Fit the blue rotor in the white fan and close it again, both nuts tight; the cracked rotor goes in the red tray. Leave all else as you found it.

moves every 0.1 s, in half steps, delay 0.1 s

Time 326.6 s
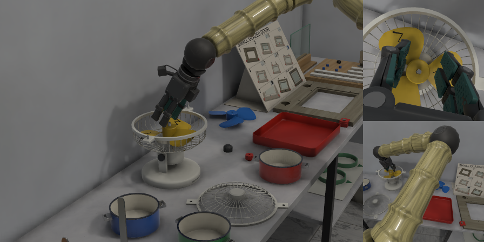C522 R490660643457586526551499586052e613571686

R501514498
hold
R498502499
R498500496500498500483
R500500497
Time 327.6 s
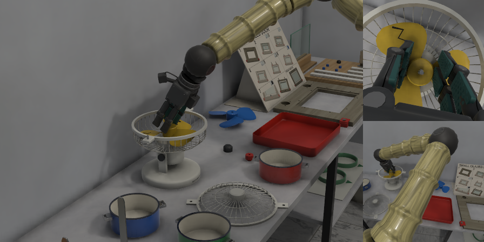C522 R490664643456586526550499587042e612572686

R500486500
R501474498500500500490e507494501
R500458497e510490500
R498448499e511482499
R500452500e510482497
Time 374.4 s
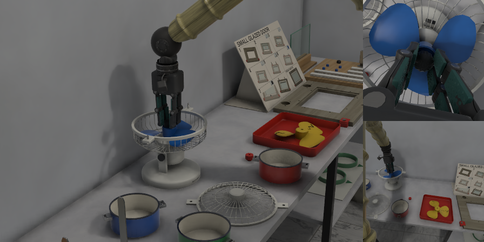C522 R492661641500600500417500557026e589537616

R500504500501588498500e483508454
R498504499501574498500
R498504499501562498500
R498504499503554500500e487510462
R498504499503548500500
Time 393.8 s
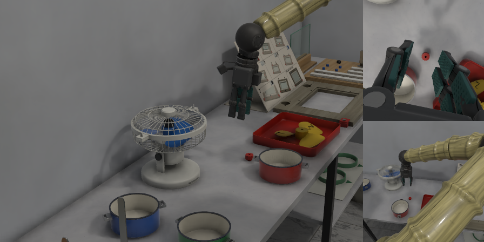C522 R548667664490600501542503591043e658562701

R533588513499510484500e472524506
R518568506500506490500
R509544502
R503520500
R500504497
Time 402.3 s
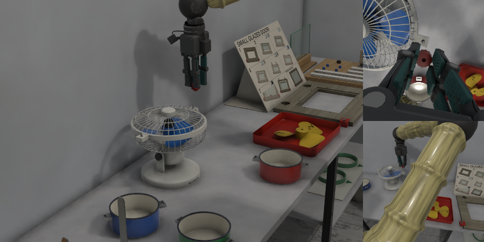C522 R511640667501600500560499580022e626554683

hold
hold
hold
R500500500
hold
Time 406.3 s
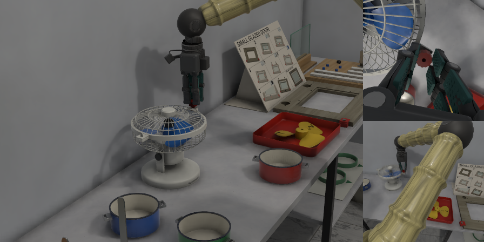C522 R511654667500600500544500590022e624560687

R498500496500606500500
R498500496500608500500e488464463
R497500498502610501500
R497500498502612501500
R498500499502612501500e482460451
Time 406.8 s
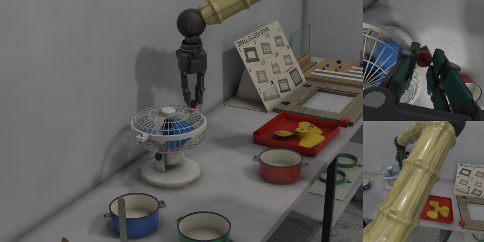C522 R511654667500600500600500510022e621550677

R498500499502610501500
R498500499502612501500
R498500499503612500500
R500502500501610498500e475466438
R502502501503610500500
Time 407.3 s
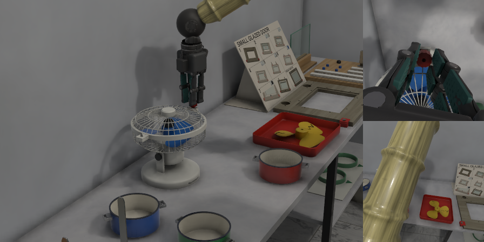C522 R510654667500600500556500417022e616539662

R503502500503612500500
R501502498501610498500e471474430
R504502501501610498500
R504502501501610498500
R506502499502610497500
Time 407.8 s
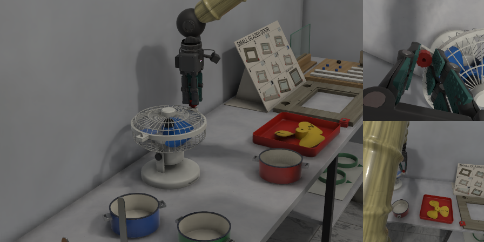C522 R510654668499600499456499410022e609532644

R506502499502612497500
R506502499501612498500e464496419
R506502499502612497500
R505502496502610497500
R505504496502610497500e462510422
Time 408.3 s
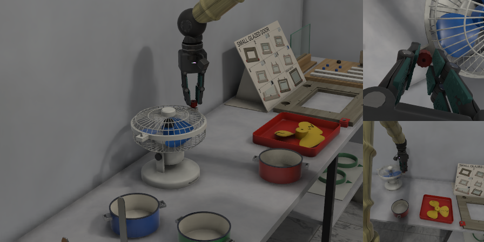C522 R511654668499600500400499506022e598530617

R505504496502610497500
R504504495500610497500
R504504495500610497500
R504504495501610498500
R502504494501602498500
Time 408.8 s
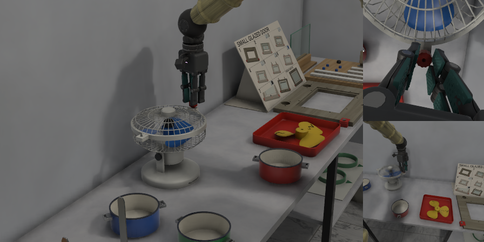C522 R511654668499600500446500584022e590533602

R501504496500590497500
R501504496500584497500e482520471
R501504496501576498500e491512485
R501504496501562498500e495506494
R500504497501532498500
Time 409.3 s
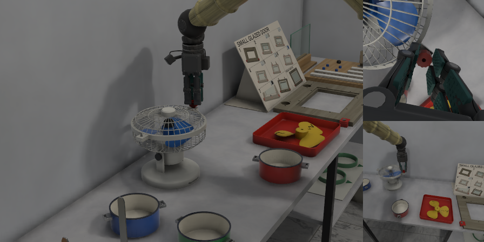C522 R511654667500600500529500596022e584539590

hold
hold
R500500497
R500498497501498498510
hold
hold
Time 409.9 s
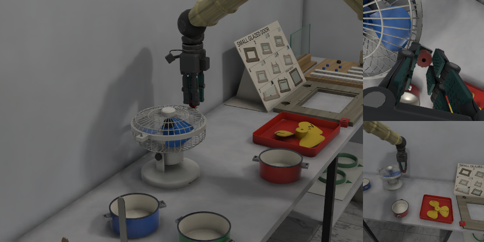C522 R511654667500600500542500591029e583539589

R501500498
R502500501498494499500
R502498501498470499500
R502494501500440500500
R502492501499414502500
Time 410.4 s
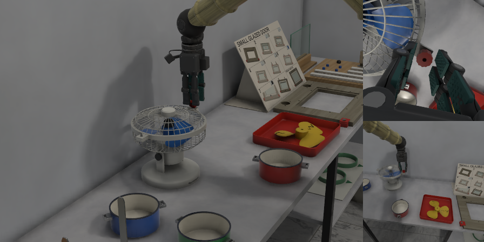C522 R511654667501600500533500594033e584538591

R501492498497396500500
R498494499498390499500
R498496499500386500500
R500498497500386500500e540478579
R500498500497388500500
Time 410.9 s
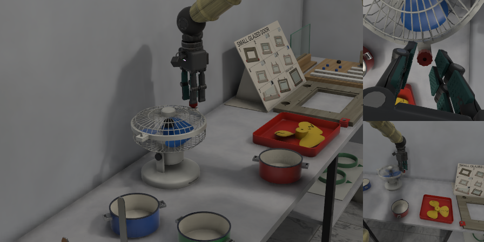C522 R511652667501600501441500581033e593531607

R499500502497388500500
R500502500498388499500
R500498497500388500500
R498498499499388502500
R500498500498390499500e535512585
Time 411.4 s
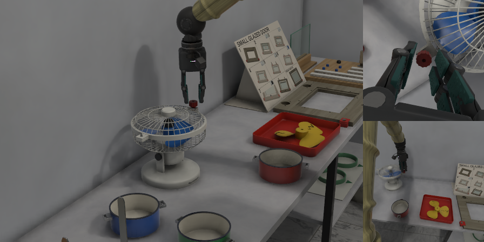C522 R511652667500600501403500476033e606529633

R500500500498388499500
R500500500498388499500
R500500500498390499500
R500500500500388500500
R500502500499388502500e530534576
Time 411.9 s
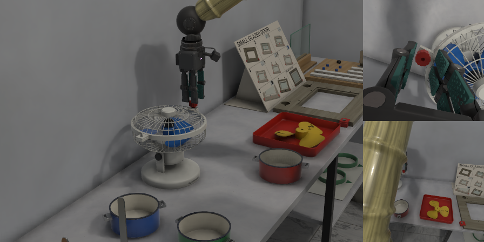C522 R511652667501600501475501403033e614535654

R500500500498388499500
R500498500498388499500
R500500497498390499500
R500500497498388499500e519544560
R500500500500386500500
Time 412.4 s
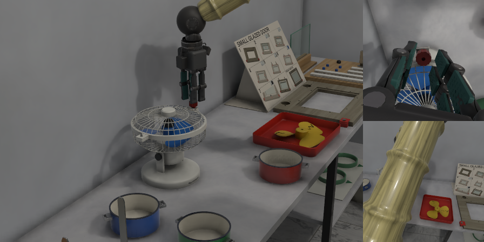C522 R511652667501600501573500432033e620545672

R499502502500388500500
R498500499498390499500e514544547
R500498497498392499500
R500500500498394499500
R500502500498394499500e509540535
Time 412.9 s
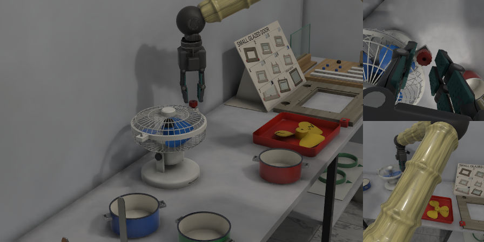C522 R511652668501600501596499530033e623557683

R498504499500394500500
R501506498500394500500
R501506498498404499500e505536526
R500506497498418499500
R500504500500448500500
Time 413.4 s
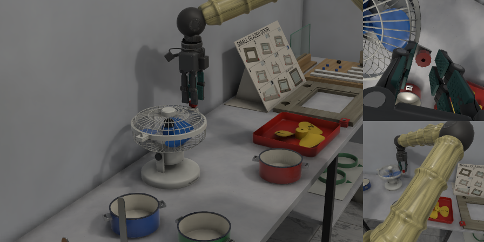C522 R511654667501600500530499595033e624566691

R498500499500480500479
hold
hold
hold
hold
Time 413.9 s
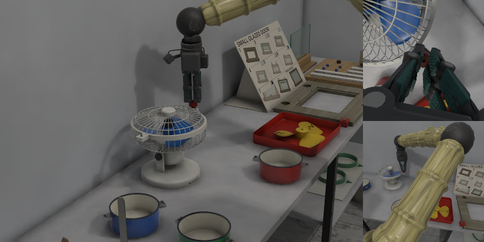C522 R511654667501600500515500599012e624567691

hold
R500500500500500500521
R500498500
R500504500
R500508497
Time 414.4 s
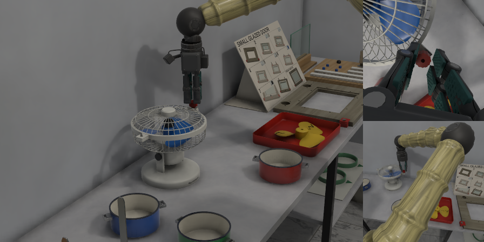C522 R511654668501600500515500599033e624567691

hold
hold
R500498500500500500479
hold
hold
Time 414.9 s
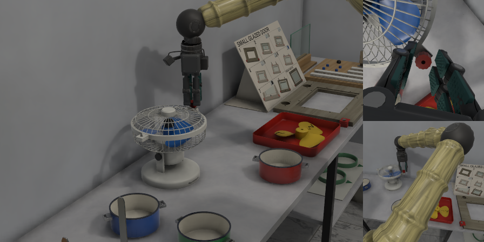C522 R510655668501600500515500599033e624567691

hold
hold
hold
R500500500502532501500
R500500500502564501500e500484490
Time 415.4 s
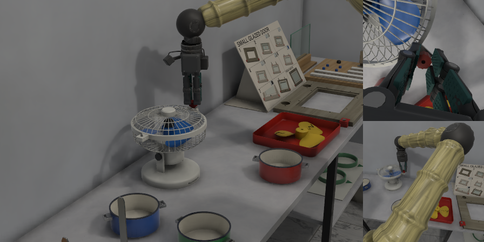C522 R511655668501600500517500598021e624567691

R500500500502586501500
R500500500500600500500
R500500500502606501500e494466472
R500500500502608501500
R500500500500608500500
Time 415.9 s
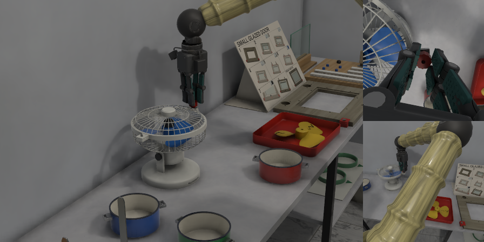C522 R511655668500600500588500548020e623560686

R500500500501608498500e489462466
R500500500503608500500
R500500500503612500500
R500502500503614500500
R500502500503612500500e484460449
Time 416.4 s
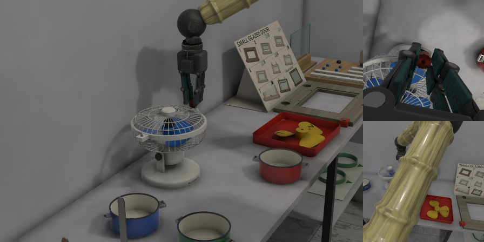C522 R511655668500600500580500439020e620547673

R501502498501612498500
R501502498500612500500
R501502498503612500500
R501502498503612500500e474464429
R503502500503612500500
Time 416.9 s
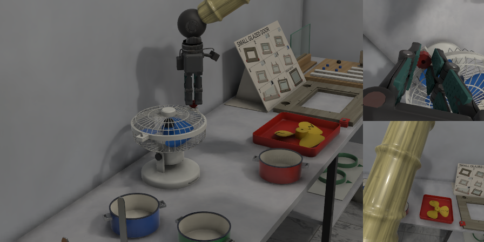C522 R511654668500600499495499400020e615538660

R503502500501612498500
R501502498502612497500
R503502500502612497500e464480419
R503502500502612497500
R503502500502614497500
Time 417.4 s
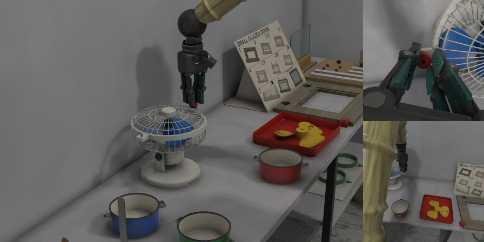C522 R511654668499600499410499457020e608531640

R503502500502612497500
R503502500502612497500e461500417
R503502500502612497500
R503502500502612497500
R503502500502612497500
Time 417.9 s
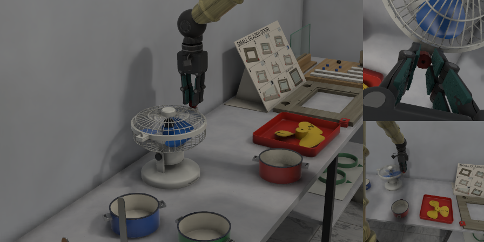C522 R510654668499600500419500559020e598530618

R503502500501612498500e460522424
R503502500501612498500
R503502500502612497500
R501502498502600497500
R501502498501584498500
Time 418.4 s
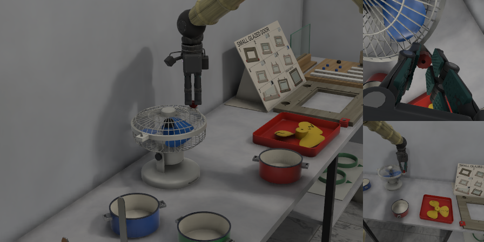C522 R510654668500600500511501599020e587536598

R502502501503552500500
hold
R502502501501504498500
hold
R500502500501500498513
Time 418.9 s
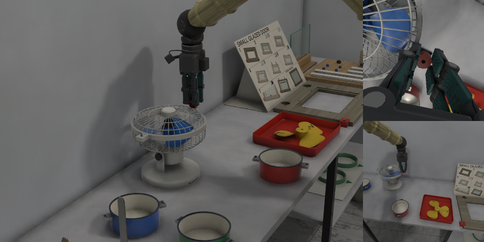C522 R510654668500600500542500591020e583540591

hold
R501502498
hold
R501500498500498500500
R500498500500476500500e509488517
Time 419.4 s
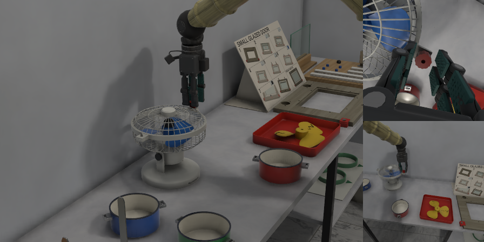C522 R511655668500600500542500591033e583540590

R500494500500448500500
R500492500500420500500
R501492498498400499500
R500494500498390499500
R500496500497388500500e542474576
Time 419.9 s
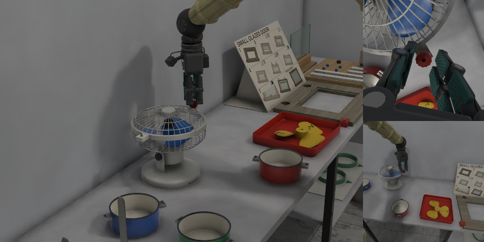C522 R511653668501600500466500594033e590533603

R500496500499388502500
R500498500500388500500
R500498497498388499500e539490583
R498500499498388499500
R500500503497388500500
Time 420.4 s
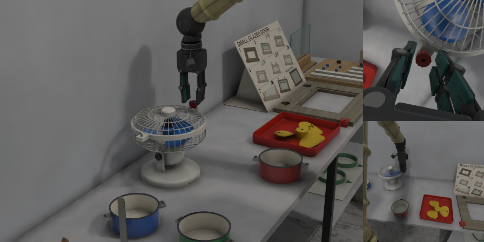C522 R510653667501600501403500526033e599529620

R500500500497386500500
R501500498500388500500
R501500498500388500500e534514580
R500498497498388499500
R500498500498388499500
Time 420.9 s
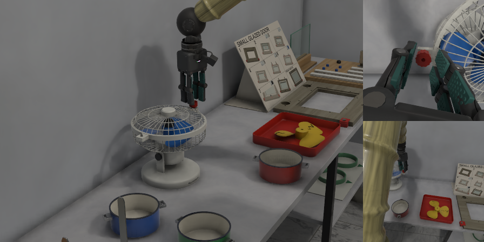C522 R511653668500600501440501420033e611532646

R500500500498388499500
R500500497498386499500e528534578
R498500499497388500500
R500500500497388500500
R500502500500388500500
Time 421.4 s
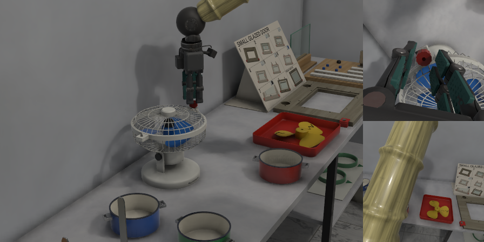C522 R511653668501600500542500409033e618541666

R500500497500388500500e519542558
R500498497498388499500
R502500501498388499500
R500500500500390500500e516542545
R500500497500394500500
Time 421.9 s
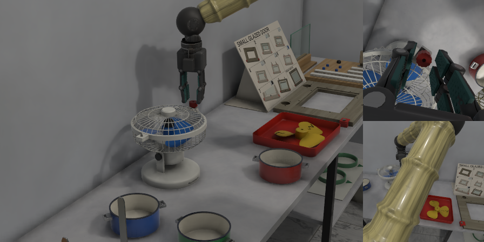C522 R511653668501600501599500483033e621550677

R500500497498394499500
R500500500498394499500
R500502500500394500500e509540535
R501506498500392500500
R500508500498400499500
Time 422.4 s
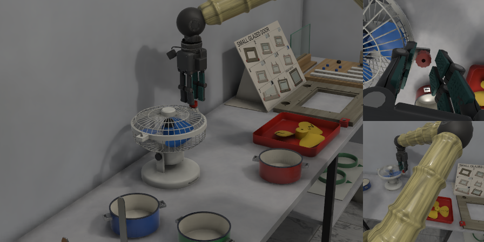C522 R511654668500600501566499575033e624561687

R498506499498414499500
R500504497500438500500e503524515
R501502498500470500500
R501500498500494500478
hold
